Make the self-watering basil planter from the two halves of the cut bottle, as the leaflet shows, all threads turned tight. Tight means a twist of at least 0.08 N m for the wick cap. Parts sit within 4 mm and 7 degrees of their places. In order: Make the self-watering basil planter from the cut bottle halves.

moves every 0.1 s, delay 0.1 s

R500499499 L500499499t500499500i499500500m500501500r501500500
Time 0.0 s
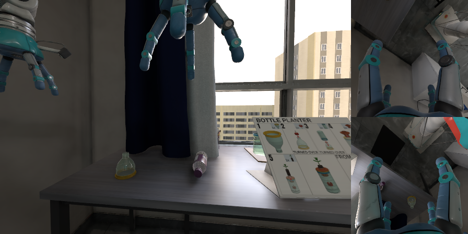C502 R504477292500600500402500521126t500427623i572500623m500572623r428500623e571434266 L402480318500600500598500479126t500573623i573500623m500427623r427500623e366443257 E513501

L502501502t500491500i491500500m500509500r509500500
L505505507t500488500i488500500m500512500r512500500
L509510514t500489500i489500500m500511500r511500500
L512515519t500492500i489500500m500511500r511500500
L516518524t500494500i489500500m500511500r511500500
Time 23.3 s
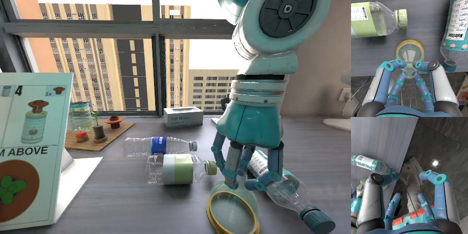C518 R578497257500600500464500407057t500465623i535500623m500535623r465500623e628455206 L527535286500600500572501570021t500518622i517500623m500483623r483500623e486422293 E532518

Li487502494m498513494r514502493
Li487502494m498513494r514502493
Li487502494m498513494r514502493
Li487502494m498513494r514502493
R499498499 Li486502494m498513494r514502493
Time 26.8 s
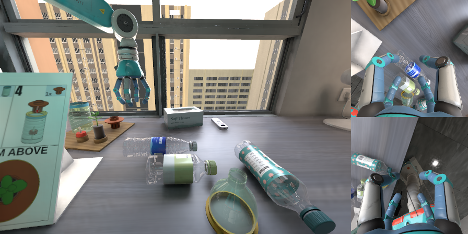C518 R578496257500600500464500407057t500465623i535500623m500535623r465500623e628455206 L460514349501600500490500599057t500535623i535500623m500465623r465500623e403437314 E532518

L443497513500482500500
L441498507500482500500
L440498503500482500500
L440498501500482500500
L441500500500482501500
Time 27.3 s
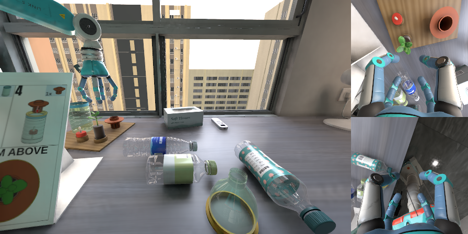C518 R578496257500600500464500407057t500465623i535500623m500535623r465500623e628455206 L427513354501600500456501590057t500535623i535500623m500465623r465500623e382445301 E532518

L444508499500482501500
L451517499500484500500
L467528499500488500500
L484534499500492501500
L495529500500496501500
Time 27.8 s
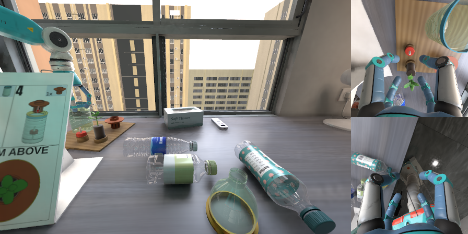C518 R578496257500600500464500407057t500465623i535500623m500535623r465500623e628455206 L403523353501600500432501573057t500535623i535500623m500465623r465500623e372452290 E532518

L499520500
L500509499
hold
L500499499
hold
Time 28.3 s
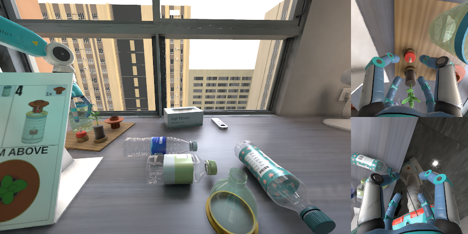C518 R578496257500600500464500407057t500465623i535500623m500535623r465500623e628455206 L402531353500600500431500572057t500535623i535500623m500465623r465500623e373451292 E532518

hold
L500500500m500501500r501500500
L501507500t500495500i495500500m500505500r505500500
L501517500
L501527501m500505500r505500500
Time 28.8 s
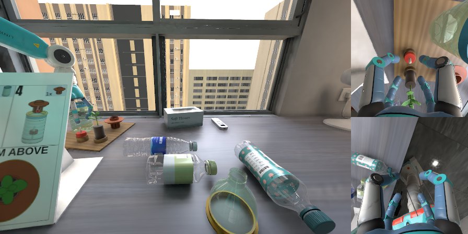C518 R578496257500600500464500407057t500465623i535500623m500535623r465500623e628455206 L402535354500600500431500572050t500532623i533500623m500468623r468500623e374451294 E532518

L501533500500499499500t500496500i495500500m500505500r505500500
L501528500t500496500i495500500m500505500r505500500e507505513
L500520499t500496500m500505500r505500500
L499511498t500496500i495500500m500506500r505500500
Lt500496500i495500500m500506500r505500500
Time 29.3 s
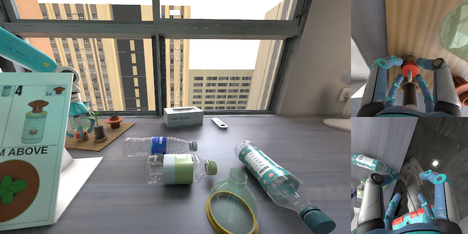C518 R578496257500600500464500407057t500465623i535500623m500535623r465500623e628455206 L403548354501600500430501572038t500526623i527500623m500475623r475500623e378453300 E532518

Lt500496500m500506500r505500500
Lt500496500i495500500m500506500r505500500
Lt500496500i495500500m500506500r505500500
Lt500499500i499500500m500503499r501500500
L500499500t500491496i488500494m500514493r513500494
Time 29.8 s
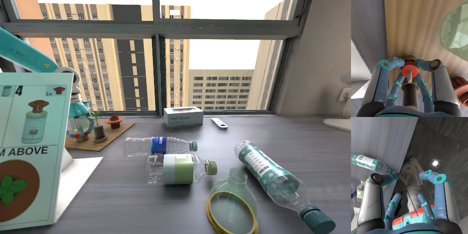C518 R578496257500600500464500407057t500465623i535500623m500535623r465500623e628455206 L403548354501600500430500572030t500523624i523500624m500479624r478500624e378453300 E532518

Lt500483491i476500487m500525485r525500486
Lt500477487i469500480m500532478r531500479
Lt500479488i471500482m500531480r530500481
L500494499
L500485499m500530481
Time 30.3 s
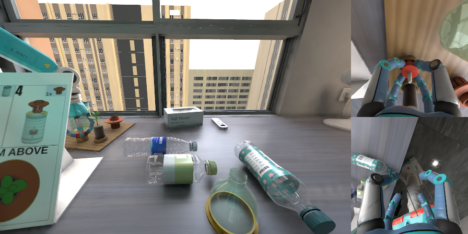C518 R578496257500600500464500407057t500465623i535500623m500535623r465500623e628455206 L403548354501600500430500572027t500521622i521500622m500481623r480500622e378453300 E532518

L500474500
L499463500
L500455500
L501450500
L507450499500501501500
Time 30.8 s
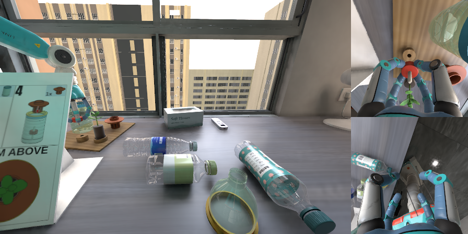C518 R578496257500600500464500407057t500465623i535500623m500535623r465500623e628455206 L403530354501600500430501571027t500521622i521500622m500481623r480500622e374451293 E532518

L518454499
L533465500
L549481500500501500500
L558493499
L560498498e526493529
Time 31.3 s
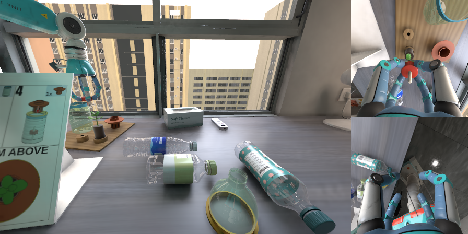C518 R578496257500600500464500407057t500465623i535500623m500535623r465500623e628455206 L420512354500600500431500573027t500521622i521500622m500481623r480500622e376449295 E532518

L559499496500501499500e529491528
L558499492
L558501488500501500500
L557501483500502500500
L555500478
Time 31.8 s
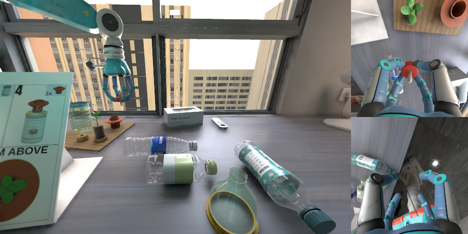C518 R578496257500600500464500407057t500465623i535500623m500535623r465500623e628455206 L453512350500600500433499574027t500521622i521500622m500481623r480500622e392444310 E532518

L553500474499501499500
L551501470e536492516
L548502465500501500500
L545502461500502500500
L542502459
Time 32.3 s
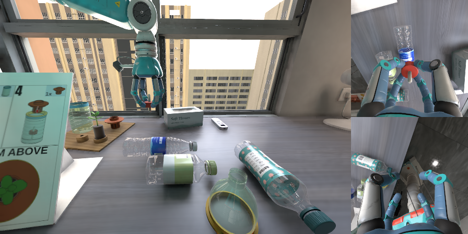C518 R578496257500600500464500407057t500465623i535500623m500535623r465500623e628455206 L482514334499600500434499575027t500521622i521500622m500481623r480500622e412441320 E532518

L540502457
L539502455500501500500e544494505
L539502454e548491501
L539502455500501499500
L538503455499502499500
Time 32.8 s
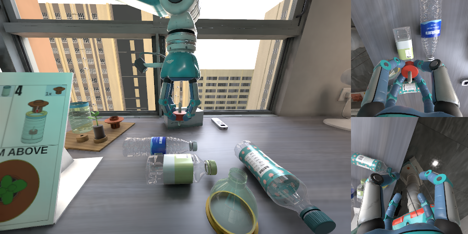C518 R578496257500600500464500407057t500465623i535500623m500535623r465500623e628455206 L505516311499600501436499577027t500521622i521500622m500481623r480500622e436438324 E532518

L538504456
L536505459500501500500
L531507464
L523509472
L514511483
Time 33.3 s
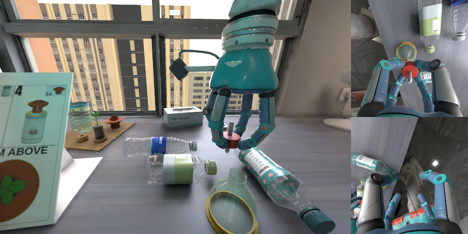C518 R578496257500600500464500407057t500465623i535500623m500535623r465500623e628455206 L524520289500600501437499578027t500521622i521500622m500481623r480500622e463438320 E532518

L506509492
L501504497500501500500
hold
hold
L500504500
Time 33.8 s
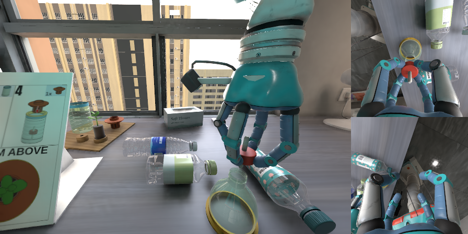C518 R578496257500600500464500407057t500465623i535500623m500535623r465500623e628455206 L527523286500600501438499578027t500521622i521500622m500481623r480500622e469440318 E532518

L500510500
L500512500
L499510500
L499508500
L500507500
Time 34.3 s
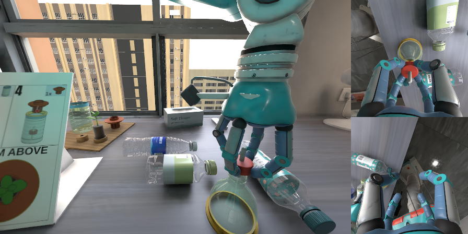C518 R578496257500600500464500407057t500465623i535500623m500535623r465500623e628455206 L527529286500600501438499578027t500521622i521500622m500481623r480500622e471443318 E532518

L500506499
L500505499
L499505499
L499506499
hold
